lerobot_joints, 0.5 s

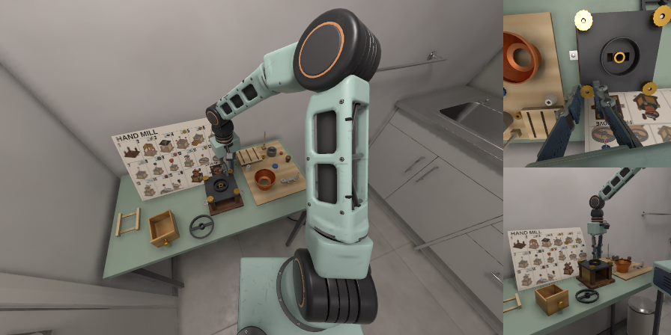R joints 2 38 40 104 -31 50 -158, 459 230 119, 1 0 -100, -52 85 -1, 22. Torso joints 379. Base. Camera -3 135 690, 64 0 -77, 0 -100 0
{"j1.pos": 1.7, "j2.pos": 37.6, "j3.pos": 39.8, "j4.pos": 104.1, "j5.pos": -31.3, "j6.pos": 49.7, "j7.pos": -158.5, "grip.pos": 16, "t1.pos": 378.7, "forward.pos": 0.0, "left.pos": 0.0, "turn_left.pos": 0.0}

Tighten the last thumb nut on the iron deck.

{"j1.pos": -7.4, "j2.pos": 34.3, "j3.pos": 27.4, "j4.pos": 103.6, "j5.pos": -21.0, "j6.pos": 47.3, "j7.pos": -111.4, "grip.pos": 0, "t1.pos": 378.7, "forward.pos": -0.1, "left.pos": 0.1, "turn_left.pos": 0.0}
